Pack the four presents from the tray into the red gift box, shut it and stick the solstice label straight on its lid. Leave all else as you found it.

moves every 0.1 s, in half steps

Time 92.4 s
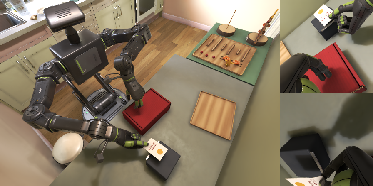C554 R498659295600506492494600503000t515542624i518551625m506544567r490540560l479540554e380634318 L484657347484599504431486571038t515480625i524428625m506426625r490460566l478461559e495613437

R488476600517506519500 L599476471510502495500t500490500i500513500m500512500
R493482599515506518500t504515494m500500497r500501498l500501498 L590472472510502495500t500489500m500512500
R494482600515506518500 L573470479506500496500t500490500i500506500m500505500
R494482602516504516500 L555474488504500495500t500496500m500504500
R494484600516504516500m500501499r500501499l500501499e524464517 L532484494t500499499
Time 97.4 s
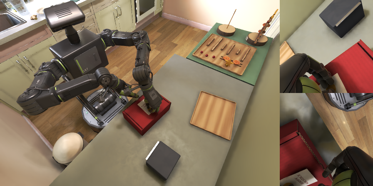C554 R485658358588545487465581547005t515532625i515562626m507543574r490540566l479540559e386616324 L504666342488599511431484570006t515464625i524444625m506443625r491460566l479461559e495620431

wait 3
Li502490502
R500498500
hold
Li502489503
hold
R500500500
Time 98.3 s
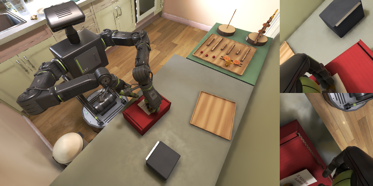C554 R485658358588545488465581547005t515532625i515562626m507543574r490540566l479540559e386616324 L504666342488599512431483570006t515464625i523444625m506443625r491460566l479461559e495620431

Re499494502
hold
Li503489503
R488490498t500490500i500510500 L497502503
R470478489t500478500i500522500 L495484509i503488503
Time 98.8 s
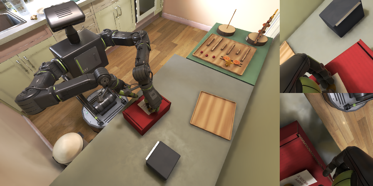C554 R484658357588545488465581547008t515530625i515564626m507543574r490540566l479540559e385615324 L504666343488599512431483570006t515464625i524443625m506443625r491460566l479461559e495620431

R450466478t500479499i500521499 L485480531502502501500
R435460475t500487499i500512499 L470488566i500499500
R428454475 L473506565i498508498
R430456475 L491524525i498509498e512504519
R439462474 L505528493
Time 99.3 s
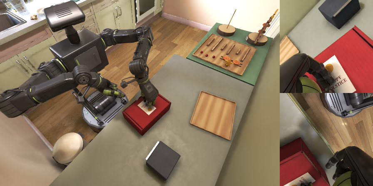C554 R466646350589545488465581547039t515510624i515584625m507543574r490540566l479540559e368614320 L500666352488599512432483571006t515464625i524443625m506443625r491460566l479461559e500618440

R453470477 L504516489i500502500
R470480487 L499502497
R488490498 L492480504i501495502m500498501
R497498501 L480474521i501494502
R499498502 L460486541i500498500
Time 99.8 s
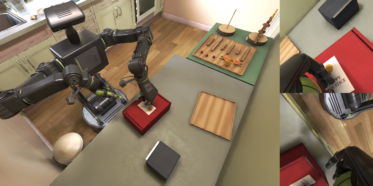C554 R460643347588545488465581547039t515509624i515584625m507543574r490540566l479540559e360615320 L498664354488598513432482571007t515464625i524442626m506442625r491460566l479461559e499617440

L463508540
L488526515
L508526496
L506514494
L501498498e495494496
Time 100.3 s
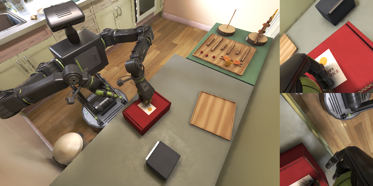C554 R460643347588545488465581547039t515509624i515584625m507543574r490540566l479540559e361615320 L495667356488599512432483571003t515464625i523447624m506445624r491460566l479461559e501618443

L498478499e491484495
L486472486i501494502e486484485
L464484468i500499501
L466508471i500501500
L488528492
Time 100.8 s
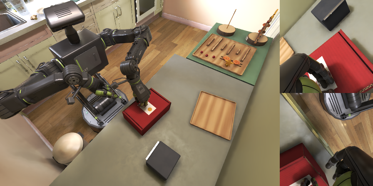C554 R460643347588545488465581547039t515509624i515584625m507543574r490540566l479540559e361615320 L490666351488598513432482571006t515464625i524442626m506442625r491460566l479461559e497616438

L506526506498500499500
L507514511
L506500508i500497501
L508480503i500496501
L520474486
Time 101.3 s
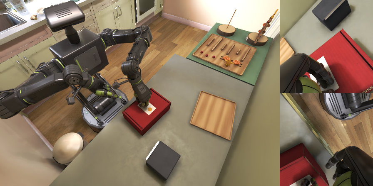C554 R460643347588545488465581547039t515509624i515584625m507543574r490540566l479540559e361615319 L492665351488599512432483571006t515464625i523443625m506442625r491460566l479461559e498616438

L539484463
L535508466i501500500
L512528491i500501500e499512491
L495526509i500501500
L492514512
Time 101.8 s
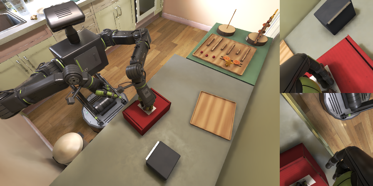C554 R460643347588545488465581547039t515509624i515584625m507543574r490540566l479540559e361615320 L497667346488599512432484571005t515464625i523444625m506443625r491460566l479461559e496618434

L497502508
L501482503i501498501
L515476486i501498501
L538484465i500499500
L535508466
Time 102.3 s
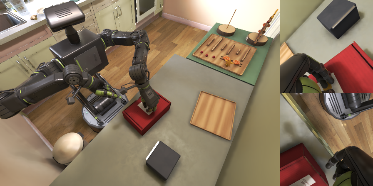C554 R460643347588545488465581547039t515509624i515584625m507543574r490540566l479540559e361615320 L502664341488598513432483571006t515464625i524442626m506442625r491460566l479461559e494619430

L510528489
L493526508
hold
L496504511
L500484511e497486501
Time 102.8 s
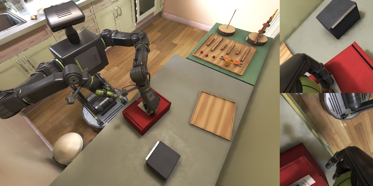C554 R460643347588545488465581547039t515509624i515584625m507543574r490540566l479540559e361615320 L502666341488599512432483571006t515464625i524443625m506442625r491460566l479461559e494621430

L514478520
L534484537
L532506537
L510526514
L493526495
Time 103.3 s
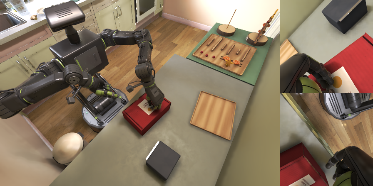C554 R460643347588545488465581547039t515509624i515584625m507543574r490540566l479540559e361615320 L507666347488599512432483571006t515464625i523444625m506442625r491460566l479461559e498620435

L491510495
L492508497
L494506500i501496502
Li502495502
Li502494503
Lm501498502
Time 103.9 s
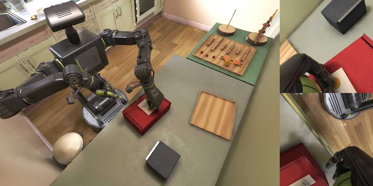C554 R460643347588545488465581547039t515509624i515584625m507543574r490540566l479540559e361615320 L506666346489599512431483571004t515464625i523446625m506443625r491460566l479461559e497620434

L496496501t500511500i502481502m501485502
L496474501t500523500i502465500m501475500
L501452509t500524500i501461498m500467498
L508438524i499481497m499482498e498468516
L518440545i499500500m499496500
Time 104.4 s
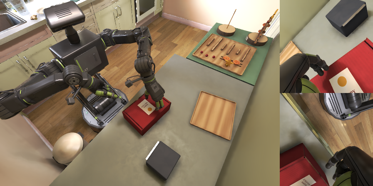C554 R460643347588545488465581547039t515509624i515584625m507543574r490540566l479540559e360615320 L507657349488599512432483571064t515489625i524409624m506411624r491460566l479461559e496616436

L526446564i499507501m500504501
L533450575
L535454576i500503500m500502500
L529458568
L521466554e508484543
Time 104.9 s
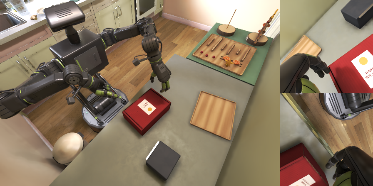C554 R460643347588545488465581547039t515509624i515584625m507543574r490540566l479540559e360615320 L515645367488599512432483571060t515491625i524416625m506416625r491460566l479461559e502612452

L513476536
L505488517
hold
hold
hold
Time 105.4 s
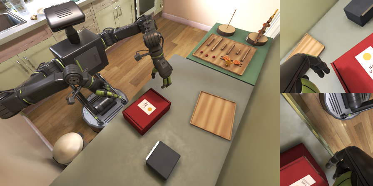C554 R460643347588545488465581547039t515509624i515584625m507543574r490540566l479540559e361615320 L517643370488599512432483571060t515491625i524416625m506416625r491460566l479461559e503610456

hold
hold
hold
hold
hold
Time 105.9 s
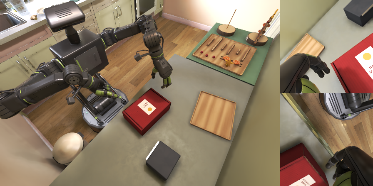C554 R460643347588545488465581547039t515509624i515584625m507543574r490540566l479540559e361615320 L517643370488599512432483571060t515491625i524416625m506416625r491460566l479461559e503610456

L499498502
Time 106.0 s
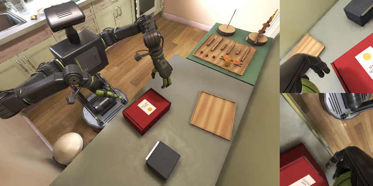C554 R460643347588545488465581547039t515509624i515584625m507543574r490540566l479540559e361615320 L517643370488599512432483571060t515491625i524416625m506416625r491460566l479461559e503610456

done
